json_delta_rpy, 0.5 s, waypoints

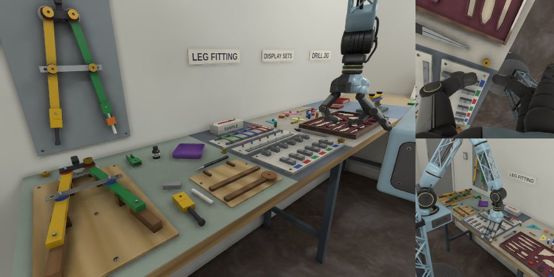R 374 -340 75, 0 1 -100, -98 -21 0, 29, tips 0 -27 158, 30 125 157, 0 25 160, -30 125 157. Camera 140 532 297, 71 -63 -33, -67 -74 -4

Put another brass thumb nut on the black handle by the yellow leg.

{"arm": {"position": {"x": -4.0, "y": -8.0, "z": -18.0}, "rotation": {"roll": -0.7, "pitch": -0.2, "yaw": -0.7}, "thumb": {"thumb_x": 0.0, "thumb_y": 0.2, "thumb_z": 0.0}, "index": {"index_x": 0.0, "index_y": -0.6, "index_z": 0.5}, "middle": {"middle_x": 0.0, "middle_y": 0.3, "middle_z": -0.1}, "ring": {"ring_x": 0.0, "ring_y": 0.1, "ring_z": 0.3}}}
